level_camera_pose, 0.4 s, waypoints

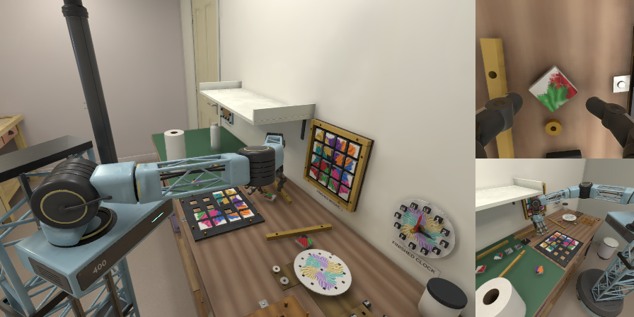R 184 704 1137, 0 100 0, -97 0 -24, 78, tips 0 -52 176, 30 124 157, 0 50 178, -30 124 157. Base. Camera 1734, 0 42 91, 100 -1 0
R546676534500600500403500476078t500500500i500500500m500500500r500500500 B500500500

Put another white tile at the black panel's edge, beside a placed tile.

R546684534500600500403500476084t500497500m500503500r500500501
